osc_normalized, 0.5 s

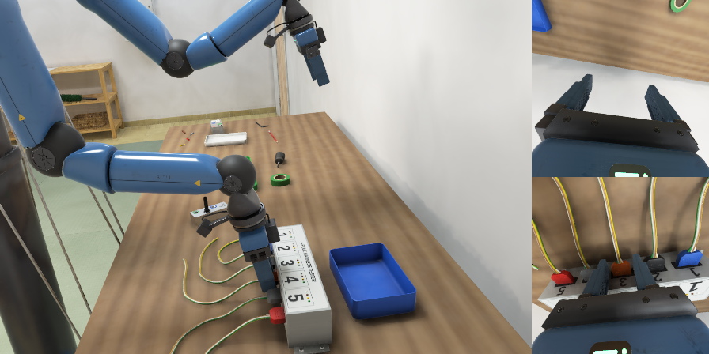R 498 -254 46, 18 1 -98, -4 100 0, 44. L 680 161 350, 31 -3 -95, 0 100 -3, 94. Base. Camera 498 -1000 562, 2 93 -38, 100 -5 -8

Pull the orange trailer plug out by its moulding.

[0.005, -0.001, -0.020, 0.000, 0.000, 0.000, 0.56, 0.000, 0.000, 0.000, 0.000, 0.000, 0.000, -1.00, 0.000, 0.000, 0.000]
